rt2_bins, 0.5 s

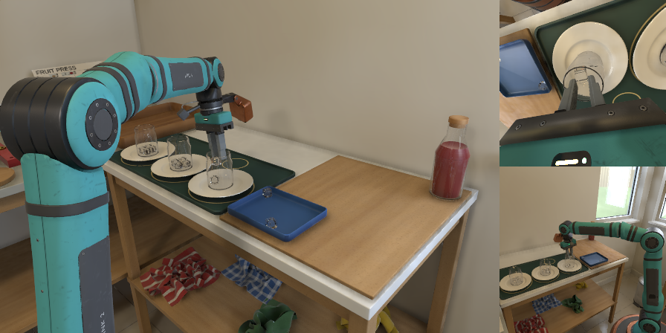R 670 237 109, -3 -14 -99, 13 98 -15, 21. Camera -60 -451 500, 72 57 -40, 61 -79 -4

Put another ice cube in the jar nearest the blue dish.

0 127 126 97 134 127 128 213
